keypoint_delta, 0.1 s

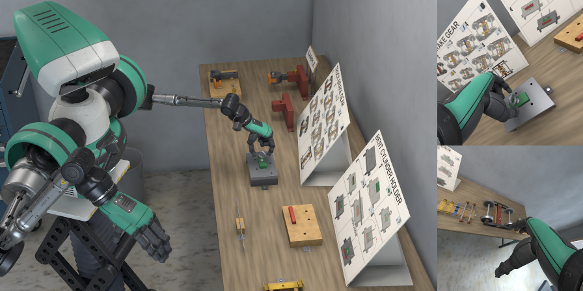R -205 938 1005, 0 100 0, 94 0 -34, 96, tips 15 -12 123, 21 106 124, 4 106 125, -13 107 122, -28 104 102. L 92 1334 1875, 0 100 0, -100 0 -2, 22, tips 15 -21 125, 15 -73 125, 7 -43 73, -10 -40 65, -22 -39 59. Base. Camera 1425, -3 57 82, 100 4 0

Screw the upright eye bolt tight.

R500500500 L501499500509501483491501518t500495500i500503500m500499501r500500501l500500501 B500500500
